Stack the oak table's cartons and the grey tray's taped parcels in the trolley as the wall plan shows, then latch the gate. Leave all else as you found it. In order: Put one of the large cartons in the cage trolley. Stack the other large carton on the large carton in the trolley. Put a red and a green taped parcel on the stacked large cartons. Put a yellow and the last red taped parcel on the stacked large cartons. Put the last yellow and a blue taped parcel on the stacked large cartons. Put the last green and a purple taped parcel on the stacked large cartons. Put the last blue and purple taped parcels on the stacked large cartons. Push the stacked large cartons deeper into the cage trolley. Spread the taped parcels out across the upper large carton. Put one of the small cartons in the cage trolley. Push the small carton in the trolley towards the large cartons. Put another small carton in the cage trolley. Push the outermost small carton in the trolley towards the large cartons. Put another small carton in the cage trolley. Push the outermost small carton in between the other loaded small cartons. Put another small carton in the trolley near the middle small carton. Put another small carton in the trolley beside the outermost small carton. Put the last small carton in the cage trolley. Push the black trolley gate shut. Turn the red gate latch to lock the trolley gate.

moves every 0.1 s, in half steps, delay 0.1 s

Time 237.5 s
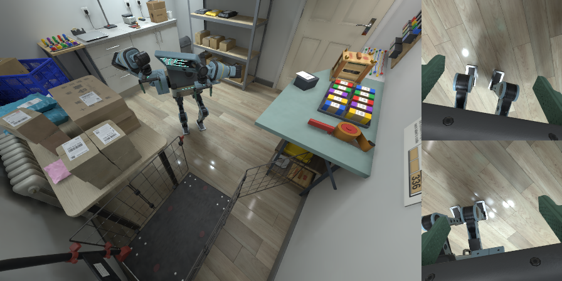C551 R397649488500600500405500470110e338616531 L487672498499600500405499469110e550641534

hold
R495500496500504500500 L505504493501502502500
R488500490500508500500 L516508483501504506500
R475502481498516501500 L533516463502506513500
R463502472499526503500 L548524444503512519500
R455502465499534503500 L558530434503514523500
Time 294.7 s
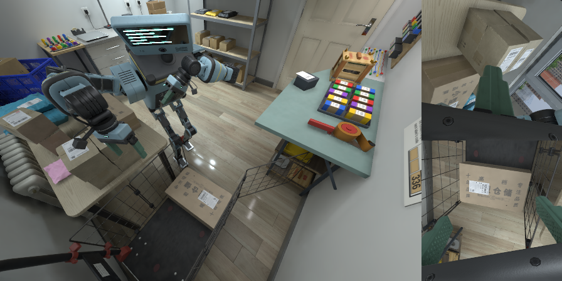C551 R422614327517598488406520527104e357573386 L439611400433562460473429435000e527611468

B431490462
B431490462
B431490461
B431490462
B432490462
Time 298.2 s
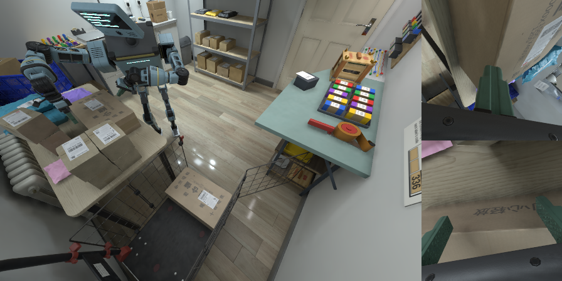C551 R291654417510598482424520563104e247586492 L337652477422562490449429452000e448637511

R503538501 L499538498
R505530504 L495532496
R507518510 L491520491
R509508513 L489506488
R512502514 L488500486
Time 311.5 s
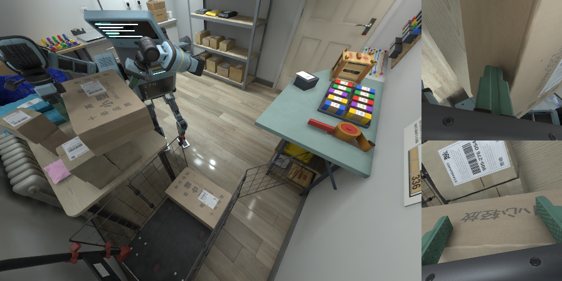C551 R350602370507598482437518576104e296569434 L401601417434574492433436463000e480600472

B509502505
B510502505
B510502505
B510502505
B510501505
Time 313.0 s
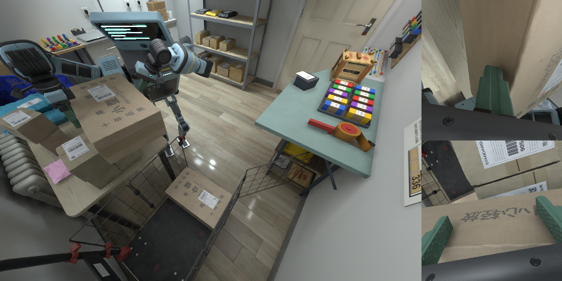C551 R366602359508598482434518573104e309569421 L415601408434574489434436460000e491600466

B503501501
B505501502
B506501503
B507501504
B508501504
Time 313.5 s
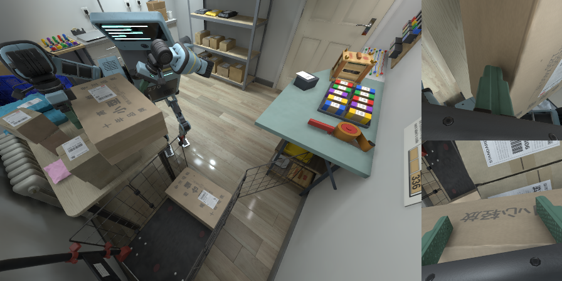C551 R368602357508598482434518572104e311569419 L416601407434574489435436460000e492600466

B509502505
B509502505
B510502505
B510502505
B510502505
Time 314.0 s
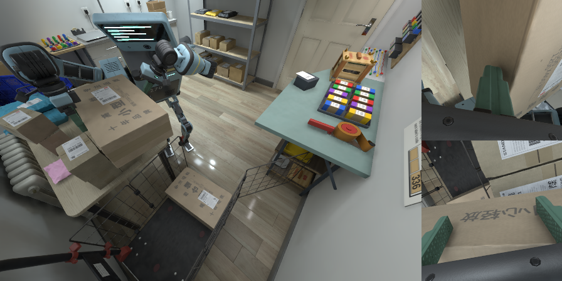C551 R374602353508598482432518571104e316569414 L422601404434574488435436459000e497600464

B509501505
B509501505
B508502504
B508502503
B507501503
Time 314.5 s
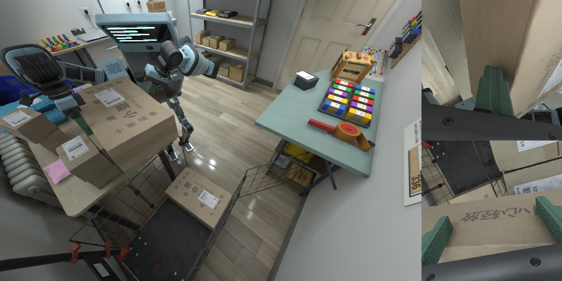C551 R381602349508598483431518570104e322569409 L428601400435574486436436458000e501600462

B505501503
B504501502
B502500501
hold
B501500501
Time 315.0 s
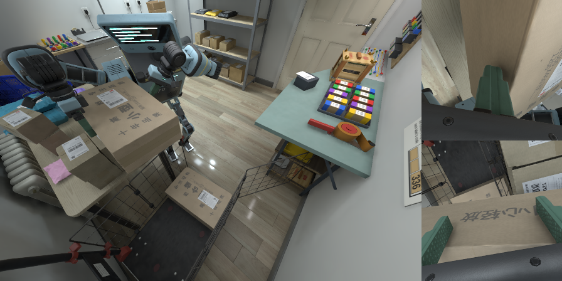C551 R384602347508598483430518569104e325569406 L431601399435574486436436457000e504600461

B502501501
B504501502
B505501503
B506501503
B507501503
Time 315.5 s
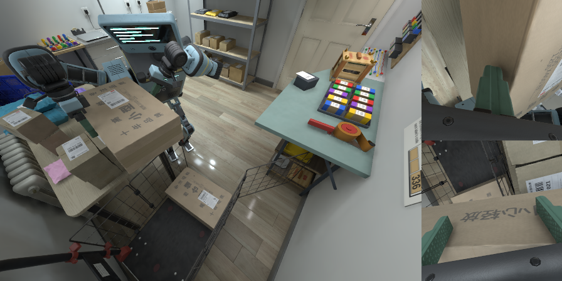C551 R387602346509598483430518569104e327569404 L433601398435574485437436457000e506600460

B508501504
B509502505
B510502505
B510502505
B510502505
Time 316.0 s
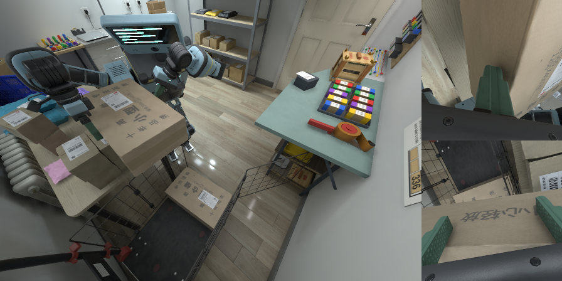C551 R392602342509598483429518568104e331569400 L438601395435574484437436456000e509600459

B510502505
B509501505
B509501505
B508502504
B508502504
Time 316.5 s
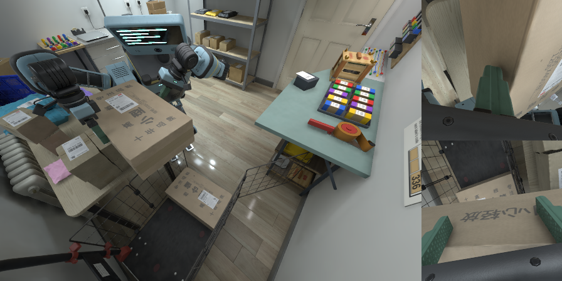C551 R400602338509598483428518566104e337569395 L444601392435574483438436454000e514600457

B507501503
B505501503
B504501502
hold
hold
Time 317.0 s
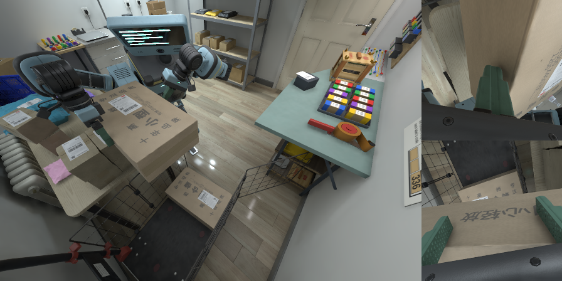C551 R404602336509598483427518566104e341569392 L448601390435574482439436454000e517600456

B501500501
B502500501
B503500502
B505501503
B506501503
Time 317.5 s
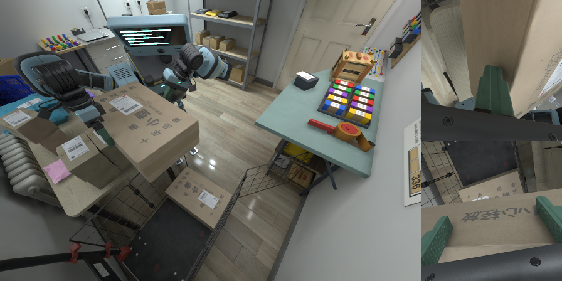C551 R405602335509598483427518565104e342569391 L449601389436574482439436454000e518600456

B507501503
B508502504
B509502505
B510502505
B510502505
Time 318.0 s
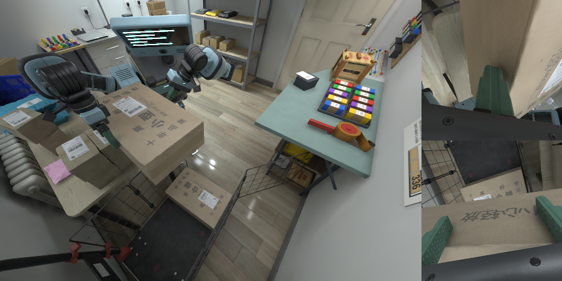C551 R411602332510598483426518564104e347569387 L453601387436574481440436453000e522600454

B510502505
B510501505
B510501505
B509502505
B508502504
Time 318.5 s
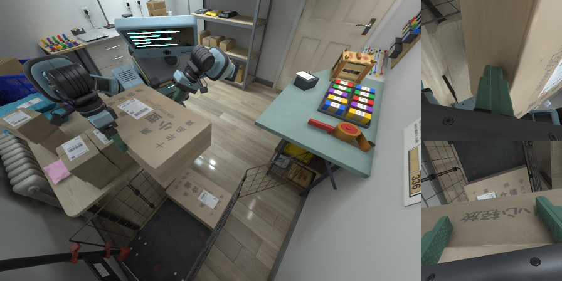C551 R418602328510598483424518563104e354569382 L460601384436574480441436452000e527600453

B507501504
B506501503
B505501502
B504501502
hold
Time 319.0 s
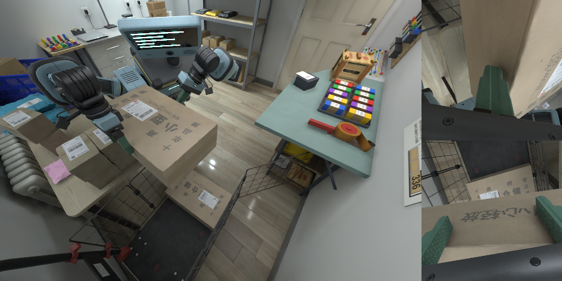C551 R424602326510598484424518562104e358569379 L464601382436574479441436451000e531600452

hold
B502500501
B504500502
B506501503
B509502504
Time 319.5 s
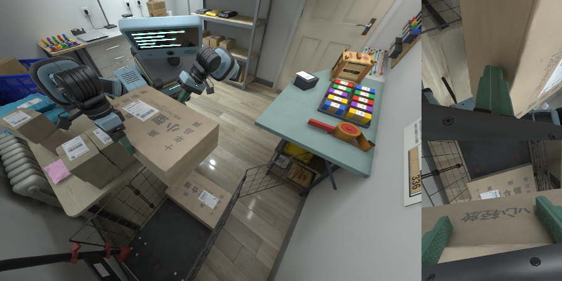C551 R425602325510598484423518561104e360569377 L466601382437574479441436450000e532600451

B511502505
B512502506
B514503507
B515503508
B516503508
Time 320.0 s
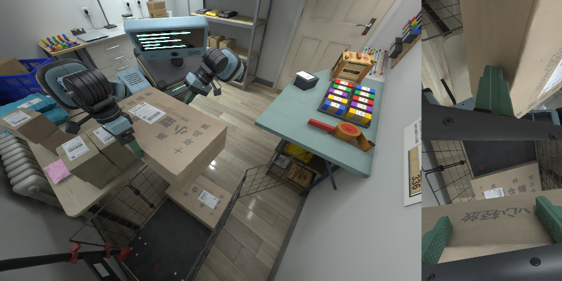C551 R434602321511598484422518560104e367569372 L473601379437574477442436449000e538600450

B516503508
B516503508
B515503508
B514502508
B513502507
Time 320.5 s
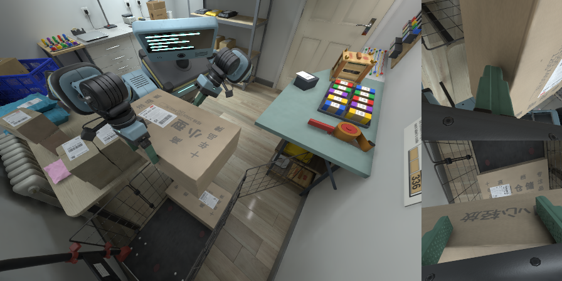C551 R446602316511598484420518557104e378569365 L484601374438574475444436447000e546600448

B511502506
B509502505
B508502504
B506501502
hold
